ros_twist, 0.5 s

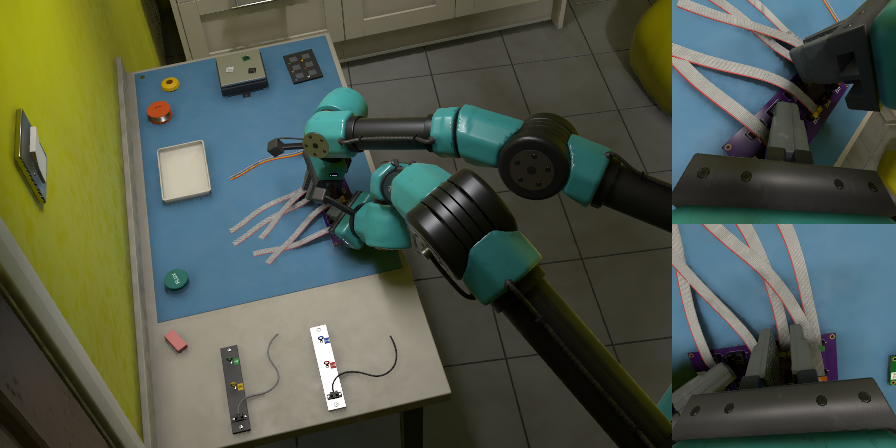R 877 -2 33, 20 30 -93, 84 -54 0, 16. L 799 18 26, 80 -14 -58, 3 -96 28, 0. Camera 83 719 1247, 45 -44 -78, -76 -64 -8

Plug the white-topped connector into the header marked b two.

right_twist: {linear: {x: 0.000, y: 0.000, z: 0.004}, angular: {x: 0.00, y: 0.00, z: 0.00}}
right_gripper: {position: 0.000}
left_twist: {linear: {x: 0.000, y: 0.000, z: 0.002}, angular: {x: 0.00, y: 0.00, z: 0.00}}
left_gripper: {position: 0.000}
